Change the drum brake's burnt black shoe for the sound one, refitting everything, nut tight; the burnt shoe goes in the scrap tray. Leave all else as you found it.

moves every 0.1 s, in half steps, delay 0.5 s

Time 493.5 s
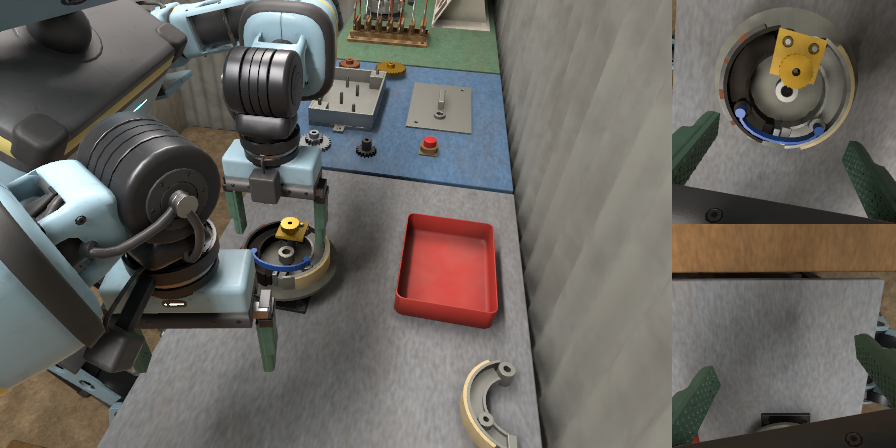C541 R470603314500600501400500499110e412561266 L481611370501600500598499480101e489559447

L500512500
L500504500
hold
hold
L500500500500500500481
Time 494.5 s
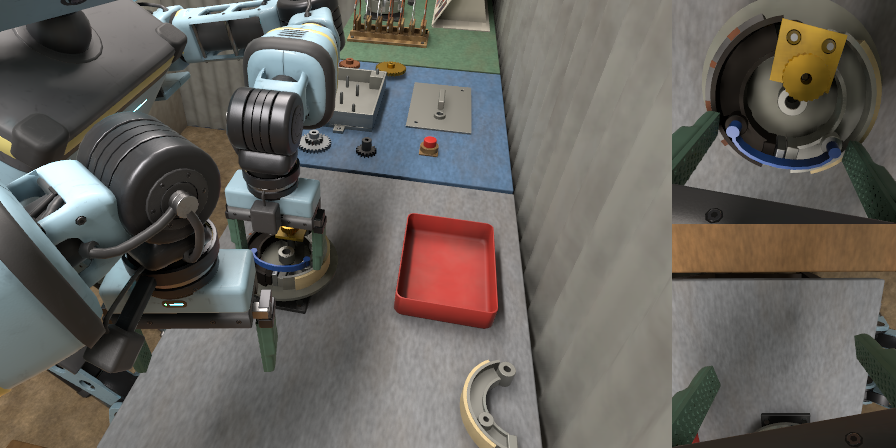C541 R470603314500600501400500499110e412561266 L481622369499600500598501479101e491565446

hold
L500500500500500500500
hold
L500496500
L500488500
L500478500
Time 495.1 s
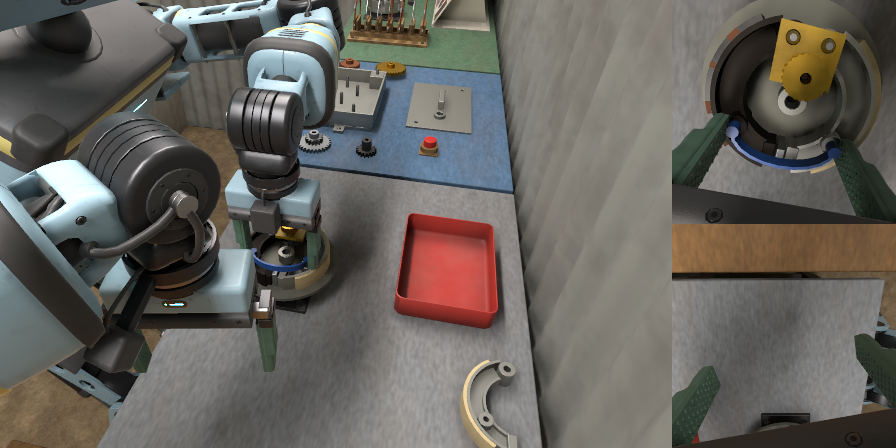C541 R470603314500600501400500499110e412561266 L481622369500600500598501478086e491565446

L500468500
R500494504 L503466514
R501480513 L508468536
R507478538497496501488 L515478566
R514488571497492501500 L519486593
R520498596500490500476 L522490611e504492609
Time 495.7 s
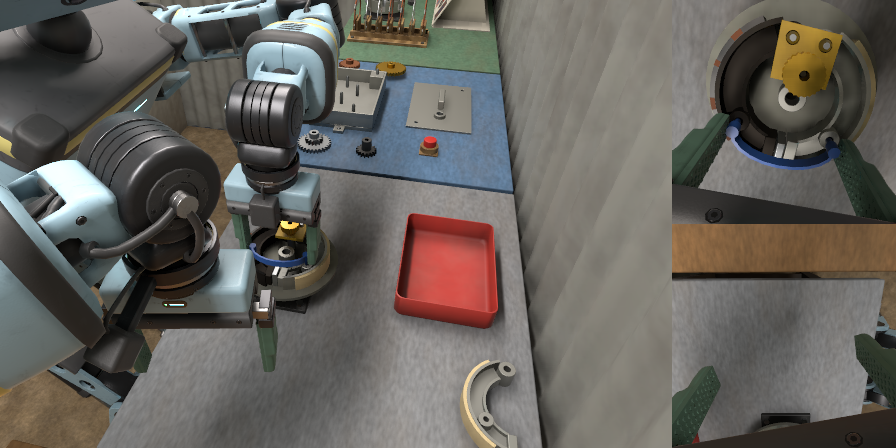C541 R470603314500600501400500499110e412561266 L480618369499600500598501478086e490564446

R521500608500490500500e576468553 L523492617
R521500613500490500464e578464564 L523492614
R522500615500488500500e578470571 L524492615
R522502615500488500479e576476579 L524492615
R522502615500488500500e573480586 L523492614
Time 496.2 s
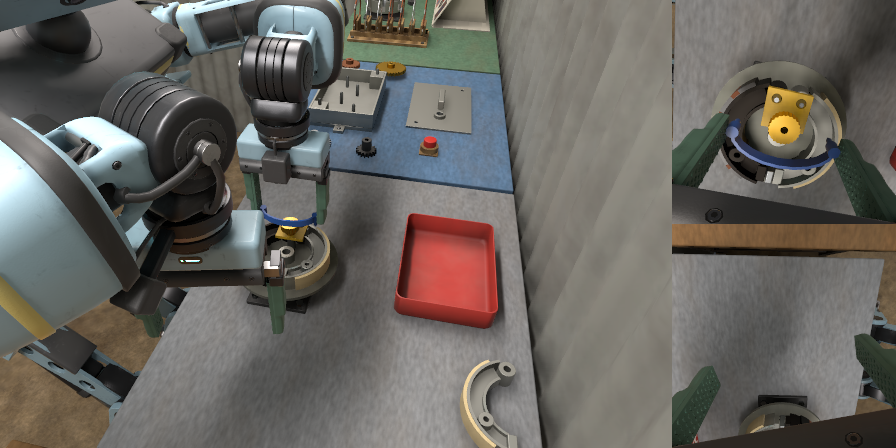C541 R472600325500600500400500495110e418557269 L484612385500600500598500478086e492561459

R523500614500488500488e567484589 L521492608
R523502614503488499500e560488592 L521492598
R521518598503490499495e549498580 L516494579
R514544568500494500500 L511496554
R507556538 L505498529
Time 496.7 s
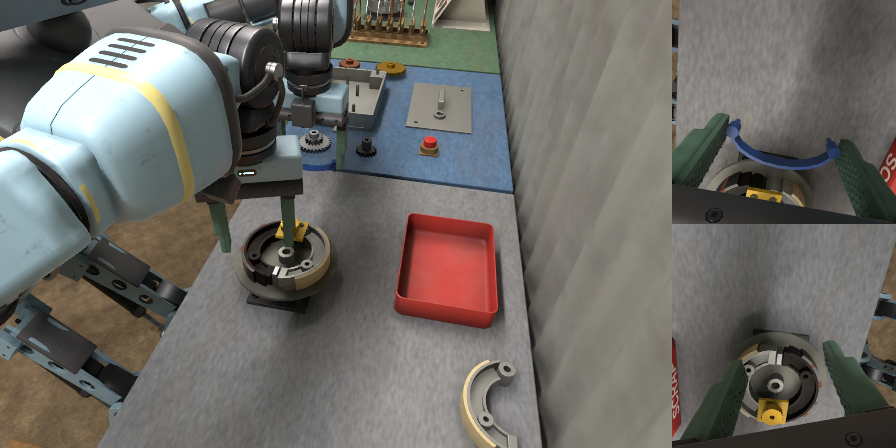C541 R478600356500600499401500484062e439549287 L491610416499600500598500478086e488562491

R503546514
R502528501 L500500500
R500512500
R500504500
hold
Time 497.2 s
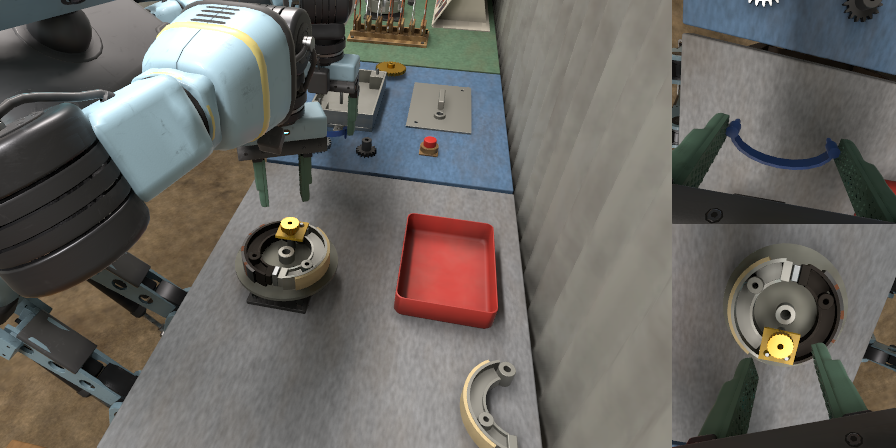C541 R483606381499600499403499476045e455548309 L495608438499600500598501478086e479565512

hold
R502514501501516498500
R502530501501530498500
R502538501500526500500
R502538501500514500500
R502526501
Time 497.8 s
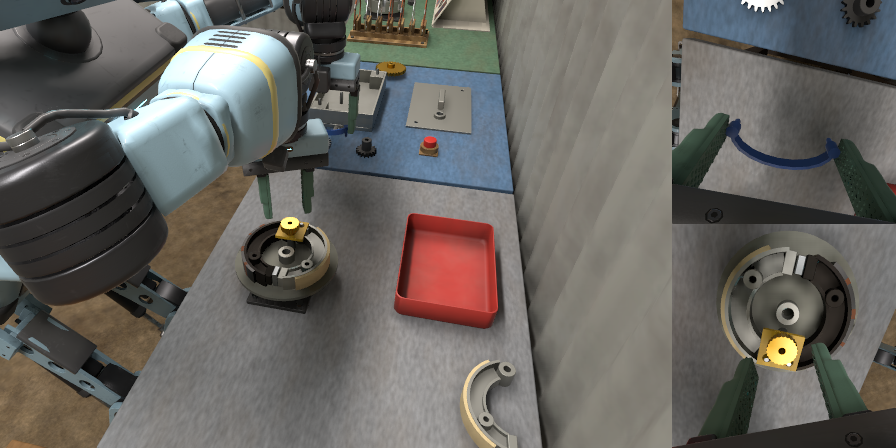C541 R484611382499600499403499476045e457551311 L496608438499600500598501478086e478565513

R500512500500500500474
hold
hold
hold
hold
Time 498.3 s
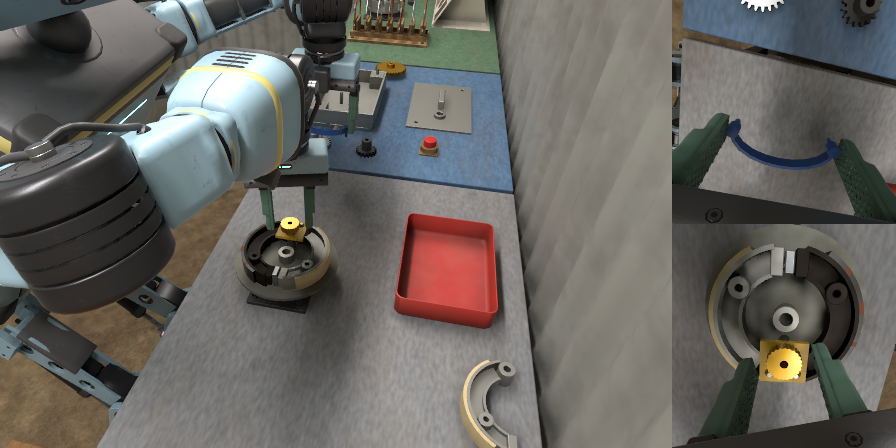C541 R484618382500600499400500493045e458554311 L496608438499600500598501478086e478565513

hold
R500500500500450500490e502504501
R500500500500400500500
R500500500501380503500
R500500500501382503500e504516498
R500500500499380502500
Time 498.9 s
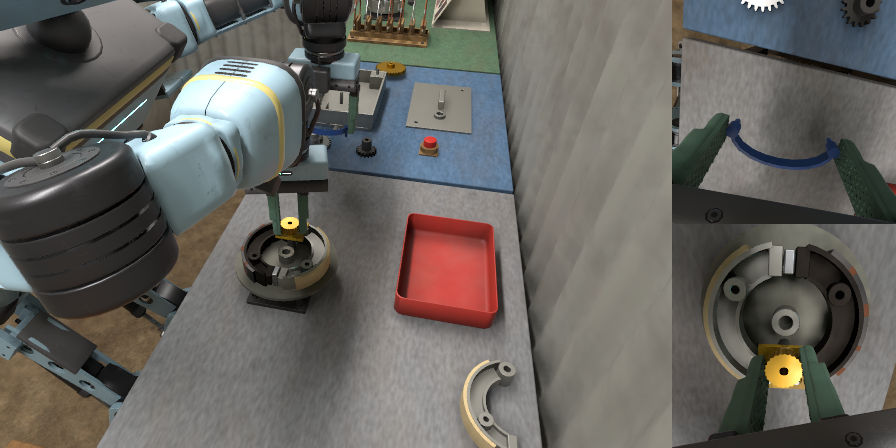C541 R484620382500600500400500493027e458555311 L496608438499600500598501478086e478565513

R500500500498380503500
R500500500498380503500
R500500500498380503500e505514503
R500500500499380502500
R500500500499380502500
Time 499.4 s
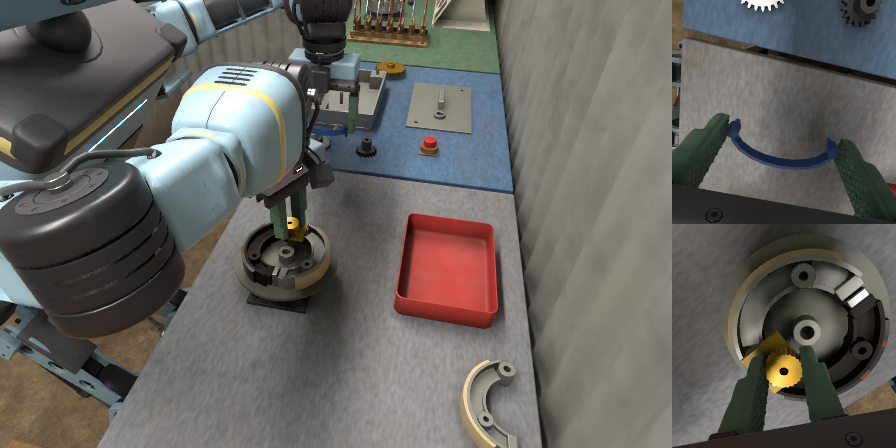C541 R484620382500600500445500416026e459558310 L495608438499600500598501478086e478565513

R500500500499380502500e503512502
R500500500499378502500
R500500500499380502500
R500498500499380502500e503512502
R500498500499382502500
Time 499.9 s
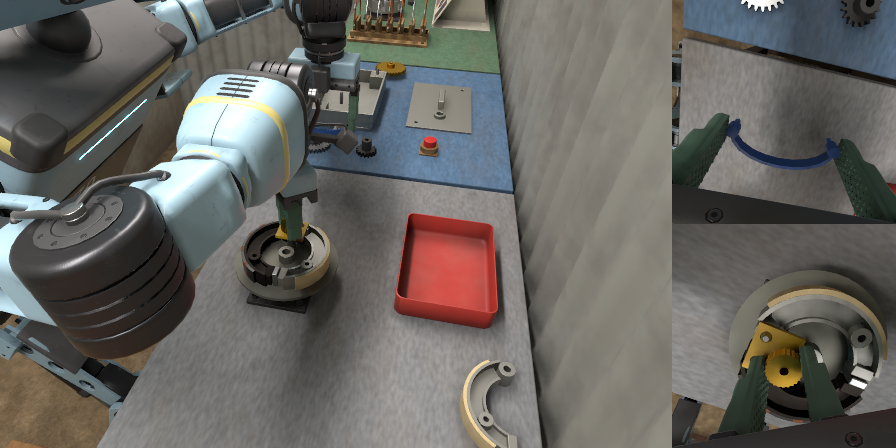C541 R484620382500600500551500414026e460564309 L496608438499600500598501478086e478565513

R500498500499384502500
R500498500499386502500e502510501
R500498500498384503500
R500500500498384503500
R500500500499386502500e502506504
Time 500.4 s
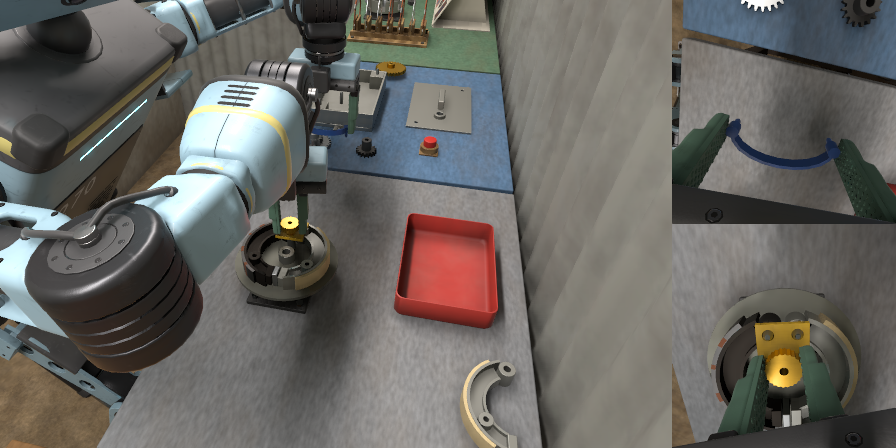C541 R484620382500600500600500509026e461568309 L496608438499600500598501478086e478565513

R500500500499386502500
R500500500499384502500
R500500500499386502500e502508504
R500500500497386501500
R500500500497436501510
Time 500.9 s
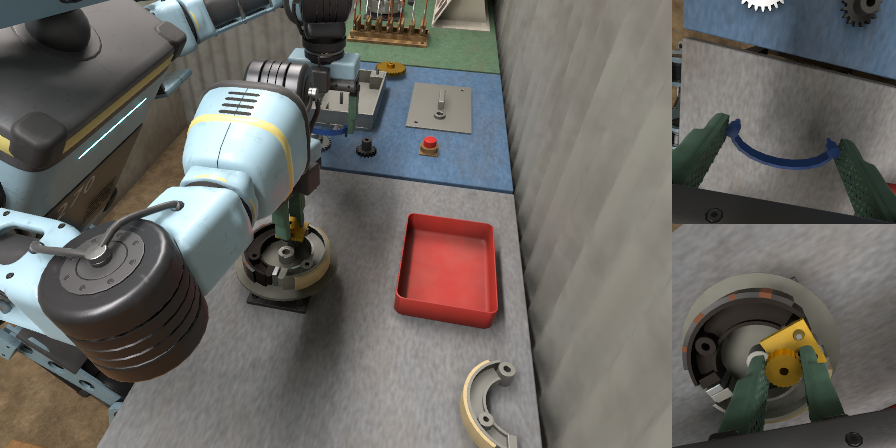C541 R484620382500600500540500592026e462572309 L495608438499600500598501478086e478565513

R500500500497526501506
R500500500498592499500e501490503
R500500500501612498500
R500500500501614498500e499486502
R500498500501616498500
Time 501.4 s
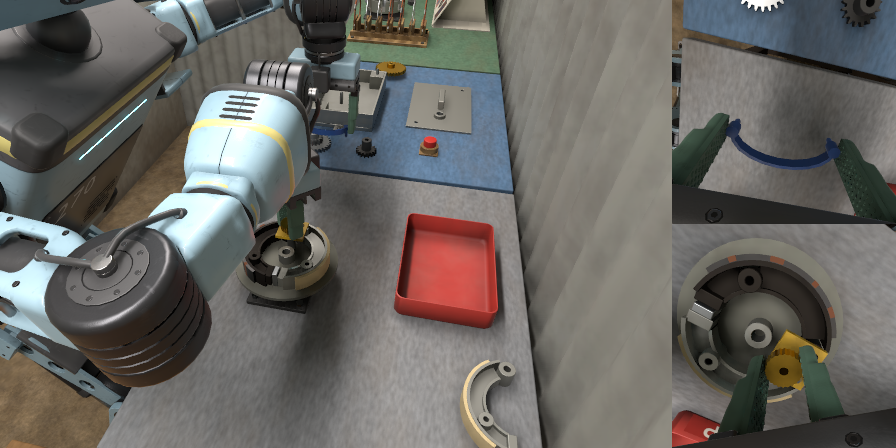C541 R484620382500600500442500582026e462574309 L496608438499600500598501478086e478565513

R499498502501614498500
R500500500500614500500e499488502
R500502500500614500500
R500500500499614497500
R498500499499616497500e497484498
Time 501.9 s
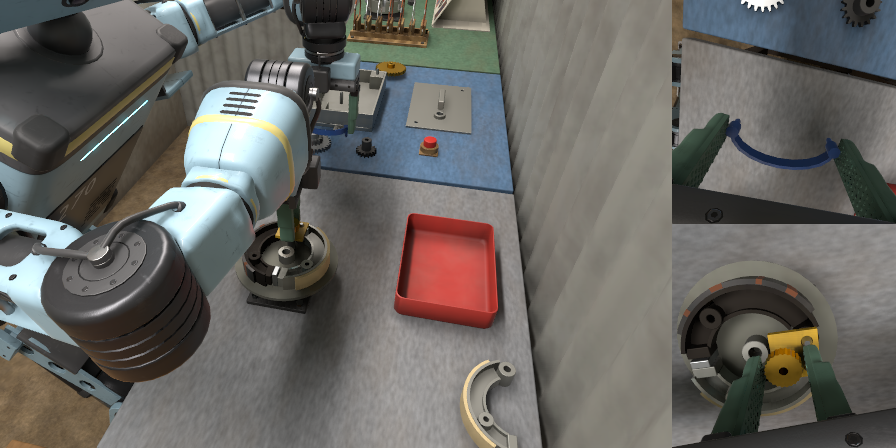C541 R484620382500600500523500597032e462572309 L496608438499600500598501478086e478565513

R500500500501616498500
R500500500501618498500e496482500
R500502500500622500500
R500500500501620498500
R500498500501620498500e497486501
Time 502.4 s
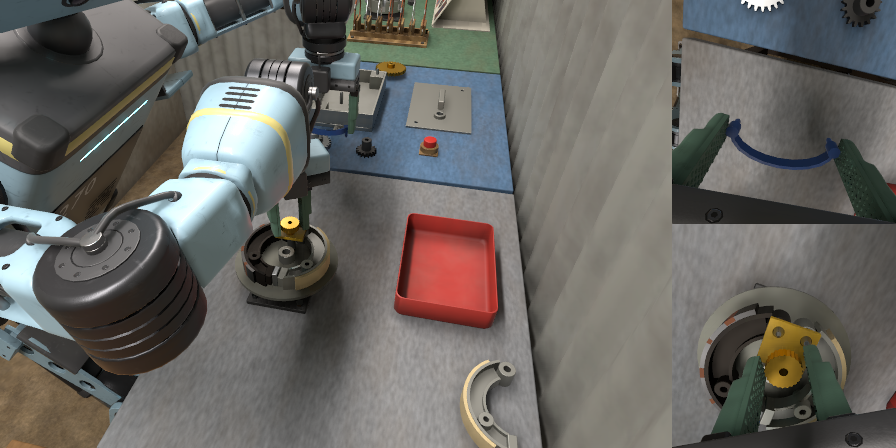C541 R484620382500600500596500526032e461570310 L496608438499600500598501478086e478565513

R500500500501620498500
R500500500501620498500e496482500
R500500500501618498500
R500500500501622498500e494478501
R500500500501622498500
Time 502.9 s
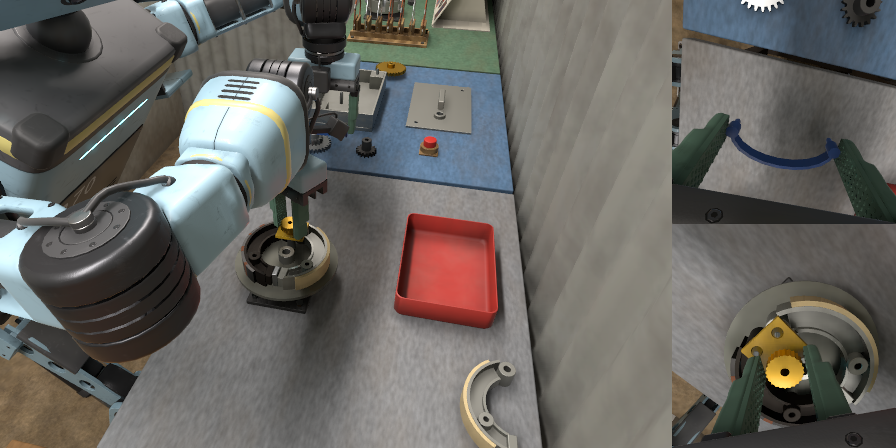C541 R484620382500600500566500425032e461565310 L496608438499600500598501478086e478565513

R500500500501620498500
R500498500501620498500e495478504
R500500500500620500500
R500500500501612498500
R500502500501570498500e494484501
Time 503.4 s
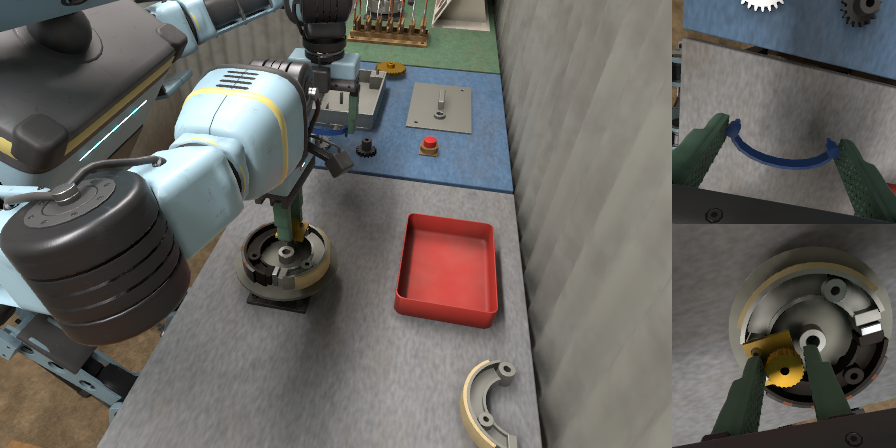C541 R484620382500600500461500408032e460561310 L496608438499600500598501478086e478565513

R500500500500524500500
hold
R500500500500500500500
hold
R500500500500492500490
